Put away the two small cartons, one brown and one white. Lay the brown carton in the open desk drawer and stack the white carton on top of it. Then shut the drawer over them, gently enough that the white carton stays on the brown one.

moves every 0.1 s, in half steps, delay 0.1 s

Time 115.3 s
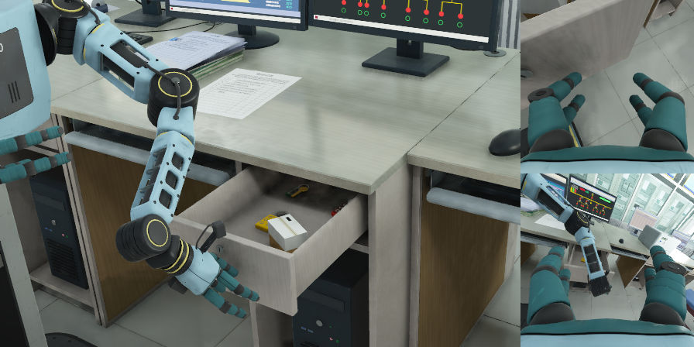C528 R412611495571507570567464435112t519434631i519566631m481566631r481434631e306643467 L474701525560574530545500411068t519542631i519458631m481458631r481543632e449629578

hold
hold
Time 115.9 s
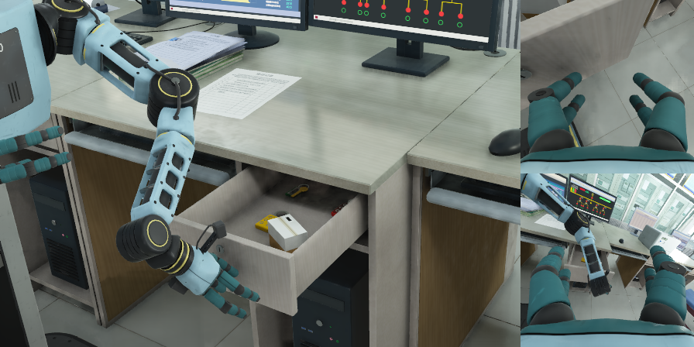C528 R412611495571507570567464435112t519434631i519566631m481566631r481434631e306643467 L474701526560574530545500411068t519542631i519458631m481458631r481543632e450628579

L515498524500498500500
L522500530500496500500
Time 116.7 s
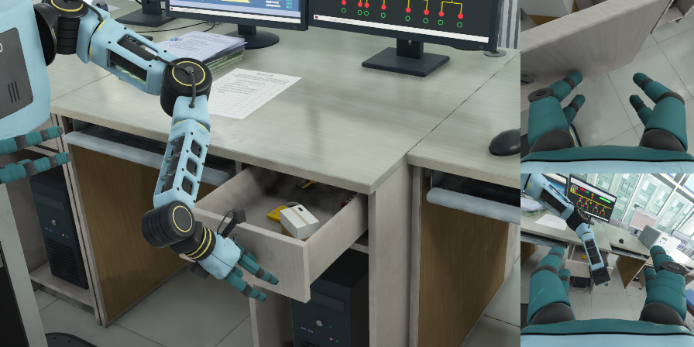C528 R412611495571507570567464435112t519434631i519566631m481566631r481434631e306643467 L485701540558574534550500414067t519542631i519459631m481458631r481543632e457626592

L566500589500490500500
L566498589500488500500i500497500
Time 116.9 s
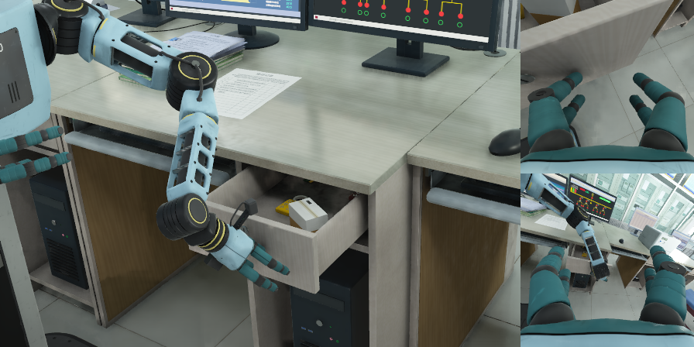C528 R412611495571507570567464435112t519434631i519566631m481566631r481434631e306643467 L490701546557574535553500415067t519542631i519459631m481458631r481543632e459625597

L566498589500488500500
L563498586500490500500
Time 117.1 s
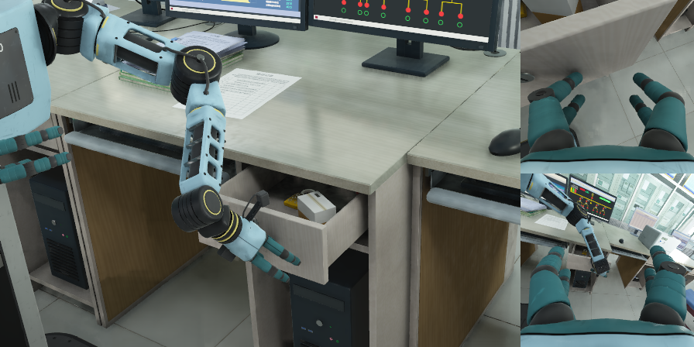C528 R412611495571507570567464435112t519434631i519566631m481566631r481434631e306643467 L495701553555574537555500417067t519542631i519459631m481458631r481543632e460624602

L560500582499490498500
L555500576499490498500i500496500
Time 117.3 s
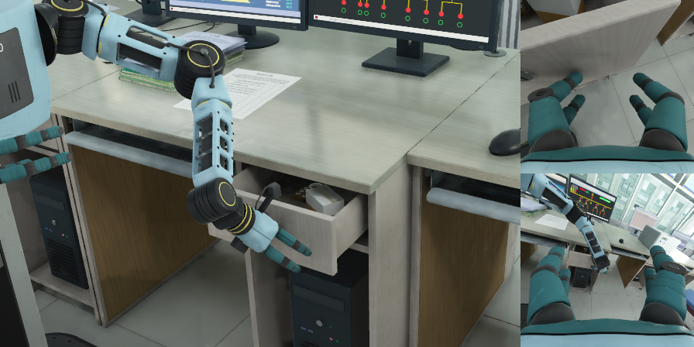C528 R412611495571507570567464435112t519434631i519566631m481566631r481434631e306643467 L500701560554575539558500418067t519542631i519459631m481458631r481543632e461623607

L552500573500492500500
L548498568500492500500
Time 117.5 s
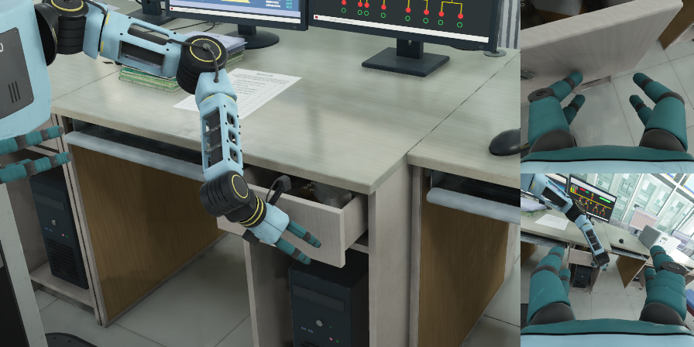C528 R412611495571507570567464435112t519434631i519566631m481566631r481434631e306643467 L504701566554574540560500420067t519542631i519459631m481458631r481543632e461622610

L546498562500492500500i500495500
L540498556
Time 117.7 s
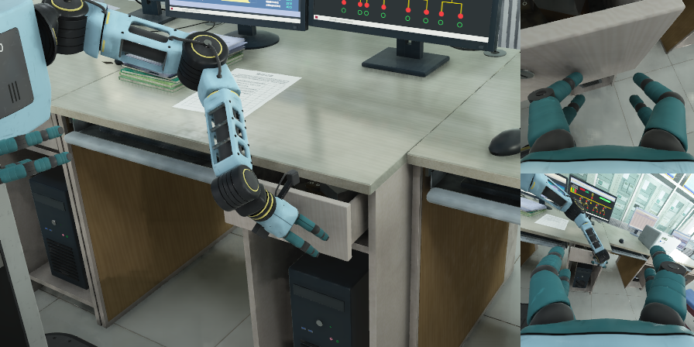C528 R412611495571507570567464435112t519434631i519566631m481566631r481434631e306643467 L508701571552574541562500421067t519542631i519459631m481458631r481543632e462621613

L534500547500494500500i500495500
L527500539i500495500
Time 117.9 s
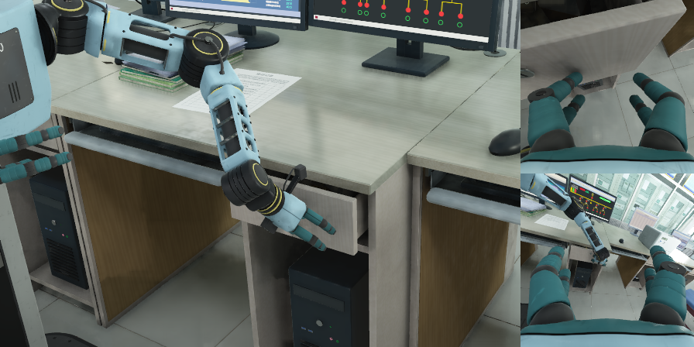C528 R412611495571507570567464435112t519434631i519566631m481566631r481434631e306643467 L512701575552574542563500423067t519542631i519459631m481458631r481543632e462621615

L523500534500496500500
L517500528i500495500
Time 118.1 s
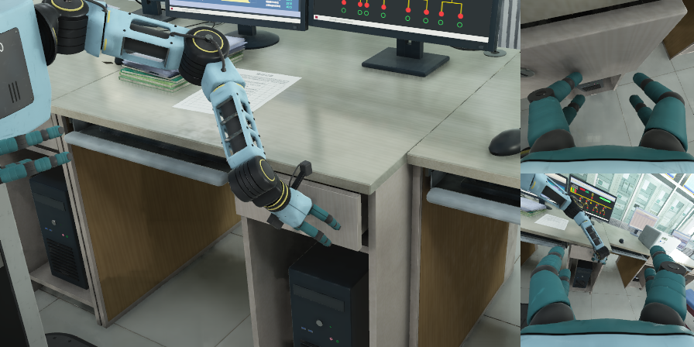C528 R412611495571507570567464435112t519434631i519566631m481566631r481434631e306643467 L514701578551575543564500424067t519542631i519459631m481458631r481543632e462621617

L515500522500498500500i500495500
L511500519500498500500
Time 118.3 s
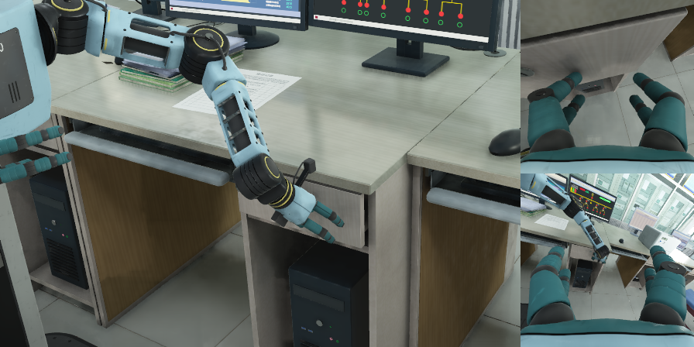C528 R412611495571507570567464435112t519434631i519566631m481566631r481434631e306643467 L515701580551575543565500424068t519542631i519458631m481458631r481543632e462620617

L510500516i500495500
L507500514
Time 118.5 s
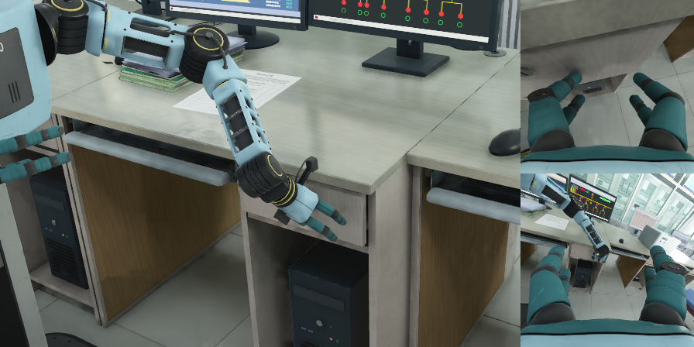C528 R412611495571507570567464435112t519434631i519566631m481566631r481434631e306643467 L516701582550575544566500425068t519542631i519458631m481458631r481543632e462620618

L507500512
L504500511
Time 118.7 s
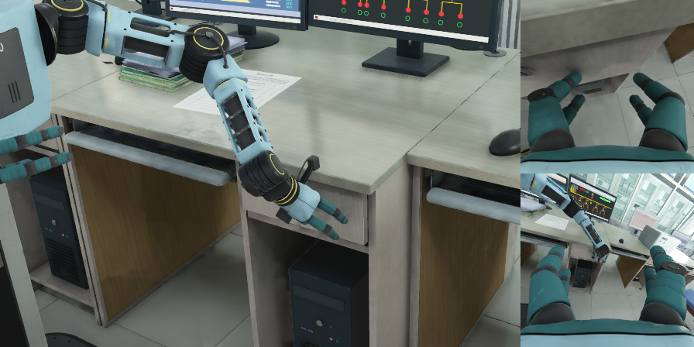C528 R412611495571507570567464435112t519434631i519566631m481566631r481434631e306643467 L517701583550575544566500425068t519542631i519458631m481458631r481543632e462620618

L503500509500498500500
L503500508
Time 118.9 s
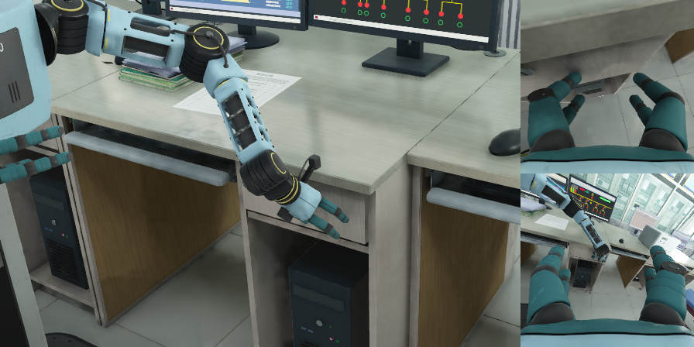C528 R412611495571507570567464435112t519434631i519566631m481566631r481434631e306643467 L517701583550575544566500425068t519542631i519458631m481458631r481543632e462620619

L503500508
L503498508
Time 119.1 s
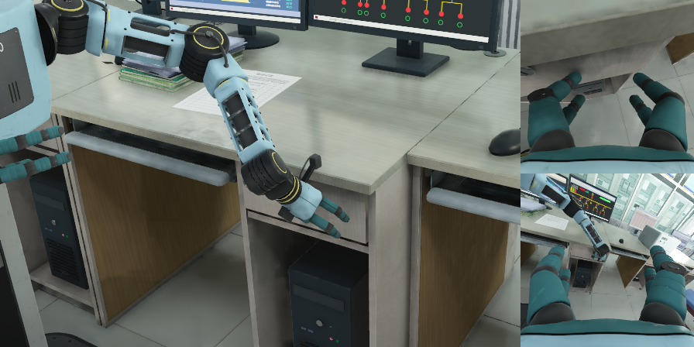C528 R412611495571507570567464435112t519434631i519566631m481566631r481434631e306643467 L518701584550575544567500425068t519542631i519458631m481458631r481543632e462620619

L503498508
L503498508
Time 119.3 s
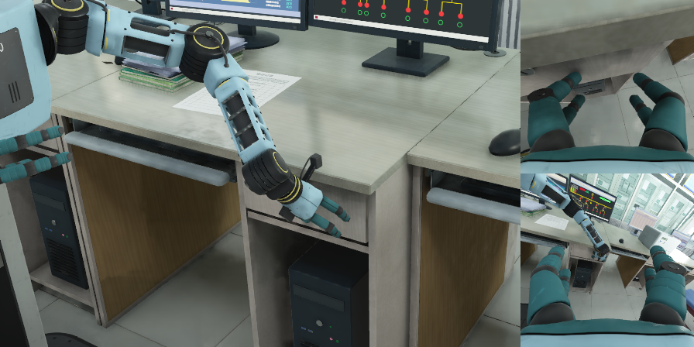C528 R412611495571507570567464435112t519434631i519566631m481566631r481434631e306643467 L518701584550575544567500425068t519542631i519458631m481458631r481543632e462620619

L503500508
L503500508
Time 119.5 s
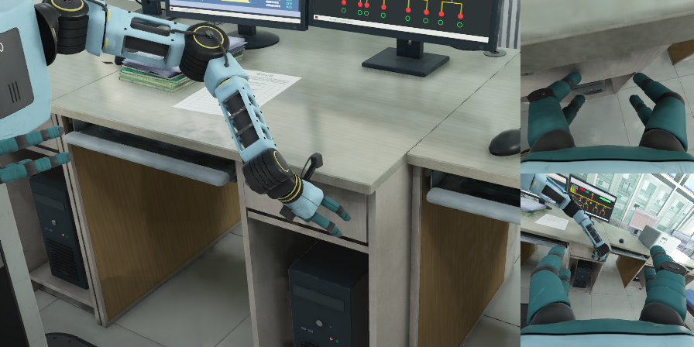C528 R412611495571507570567464435112t519434631i519566631m481566631r481434631e306643467 L518701585550575544567500425069t519542631i519457631m481458631r481543632e462620619

L503500508
L503500508i500497500
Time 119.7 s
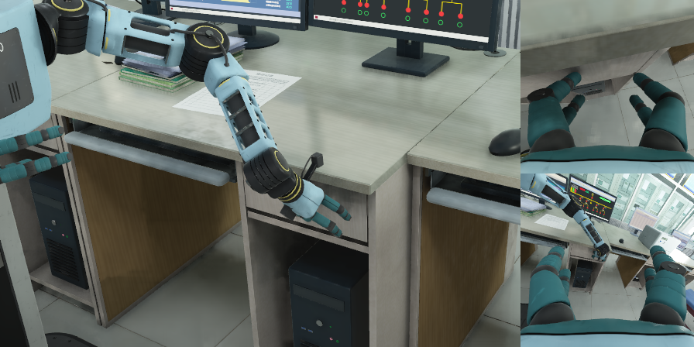C528 R412611495571507570567464435112t519434631i519566631m481566631r481434631e306643467 L519701585550575544567500425069t519542631i519457631m481458631r481543632e462620619

L503500508
hold
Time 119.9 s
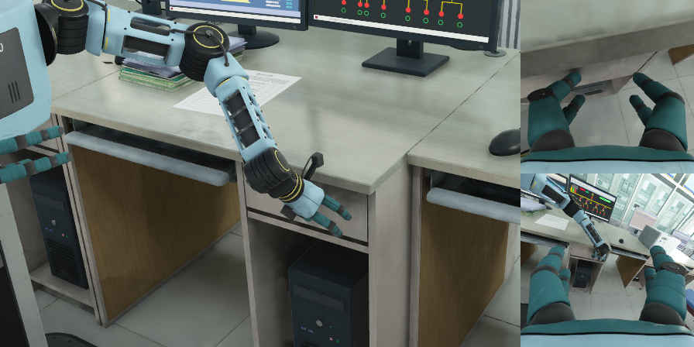C528 R412611495571507570567464435112t519434631i519566631m481566631r481434631e306643467 L519701585549575544567500426069t519542631i519457631m481458631r481543632e462620619

hold
L497498499t500506500i500490499m500493500r500506499
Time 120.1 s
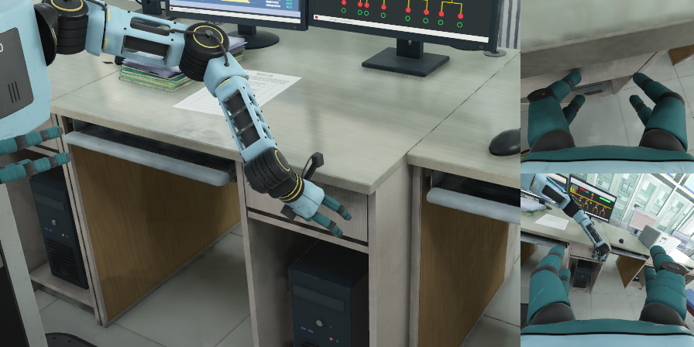C528 R412611495572507570567464435112t519434631i519566631m481566631r481434631e306643467 L519701585549575544567500426069t519542631i519457631m481458631r481543632e462620619

L490496489t500512500i500483499m500488500r500511500
L476490470i500480498
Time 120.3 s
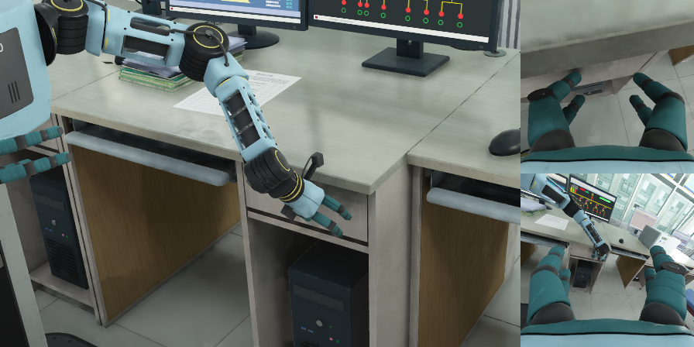C528 R412611495571507570567464435112t519434631i519566631m481566631r481434631e306643467 L519700585549575545567500426073t519545631i519456631m481455631r481545631e462620619

L461486451r500507500
L453482434i500499500
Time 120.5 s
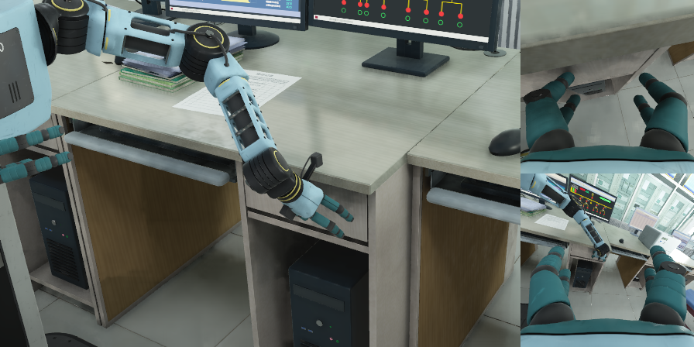C528 R413611495571507570567464435112t519434631i519566631m481566631r481434631e306643467 L517700583550575544567500426095t519553631i519442630m481448631r481552632e462620618

L449482431502500499500i500505501
L458486443
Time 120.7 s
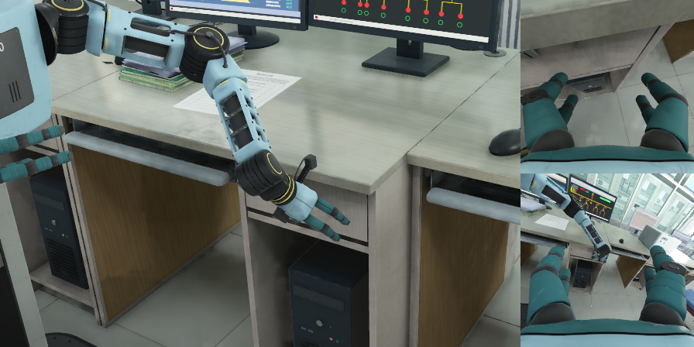C528 R413611495571507570567464435112t519434631i519566631m481566631r481434631e306643467 L513699578550575544566500425097t519554631i519441630m481446631r481553631e462620615

L469490460i500504501
L481494477
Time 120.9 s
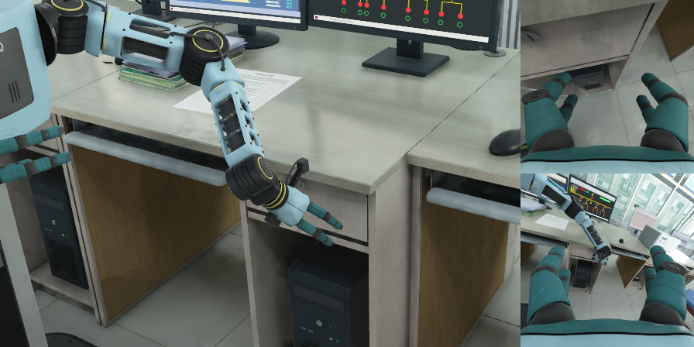C528 R412611495572507570567464435112t519434631i519566631m481566631r481434631e306643467 L510697573550574545567500425094t519554631i519444631m481446631r481554631e462621612

L492496490
hold
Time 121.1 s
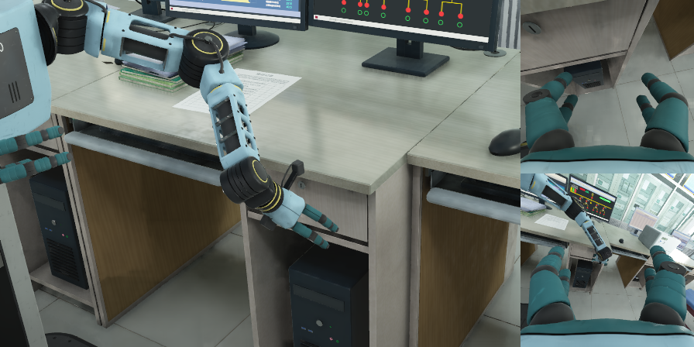C528 R412611495571507570567464435112t519434631i519566631m481566631r481434631e306643467 L508697571550574545567500426092t519554631i519445631m481446631r481554631e462621611

hold
hold
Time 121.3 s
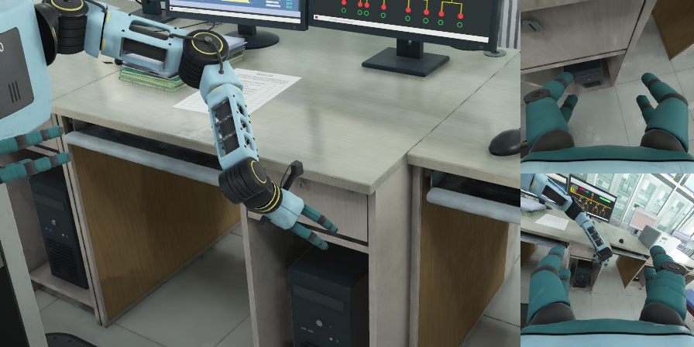C528 R412611495571507570567464435112t519434631i519566631m481566631r481434631e306643467 L508697571550574545567500426092t519554631i519446631m481446631r481554631e462621611

hold
hold
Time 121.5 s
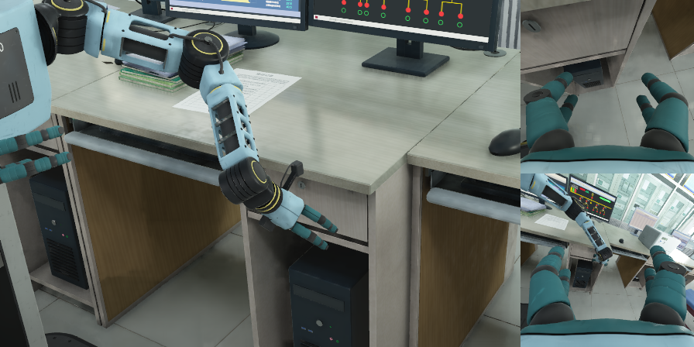C528 R412611495571507570567464435112t519434631i519566631m481566631r481434631e306643467 L508697571550574545567500426092t519554631i519446631m481446631r481554631e462621611

hold
hold
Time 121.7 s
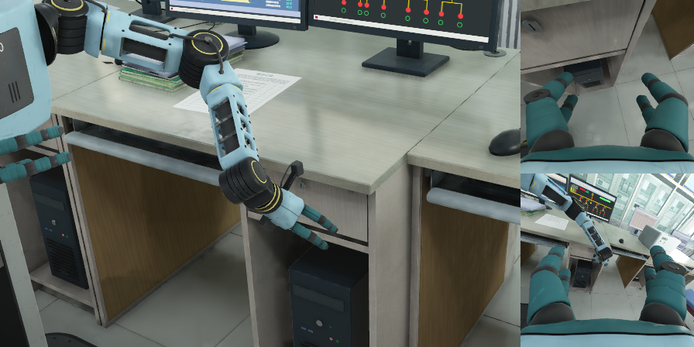C528 R412611495571507570567464435112t519434631i519566631m481566631r481434631e306643467 L508697571550574545567500426092t519554631i519446631m481446631r481554631e462621611

hold
hold
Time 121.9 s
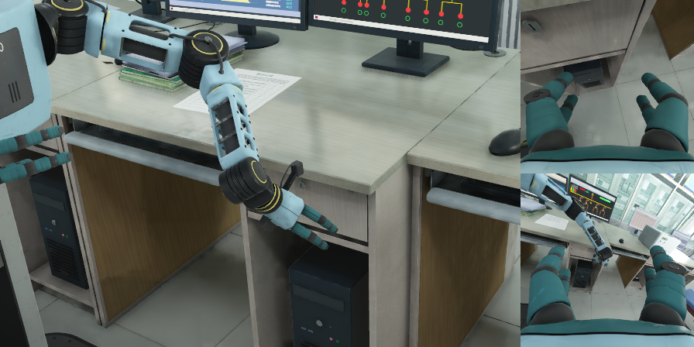C528 R412611495571507570567464435112t519434631i519566631m481566631r481434631e306643467 L508697571550574545567500426092t519554631i519446631m481446631r481554631e462621611

hold
hold
